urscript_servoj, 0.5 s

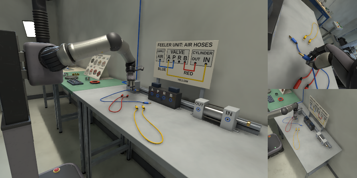R joints 116 28 46 81 109 101 -9, 499 -219 77, 6 -4 -100, -66 -76 0, 7, tips 12 29 104, 20 49 105, 4 49 105, -8 35 47. Torso joints 755. Base. Camera -87 -915 319, 63 73 -26, 77 -64 5
servoj([2.0200, 0.4883, 0.7971, 1.4055, 1.9098, 1.7643, -0.1651])
rq_move(233)
set_thumb([0.012, 0.029, 0.104])
set_index([0.020, 0.049, 0.105])
set_middle([0.004, 0.049, 0.105])
set_ring([-0.008, 0.035, 0.047])
set_torso([0.755])
set_base([0.000, 0.000, 0.0000])

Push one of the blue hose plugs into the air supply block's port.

servoj([2.0074, 0.2134, 0.9301, 1.5873, 1.8743, 1.6957, -0.1425])
rq_move(255)
set_thumb([0.014, 0.046, 0.097])
set_index([0.018, 0.039, 0.101])
set_middle([0.005, 0.042, 0.101])
set_ring([-0.008, 0.035, 0.048])
set_base([0.000, 0.000, -0.0001])
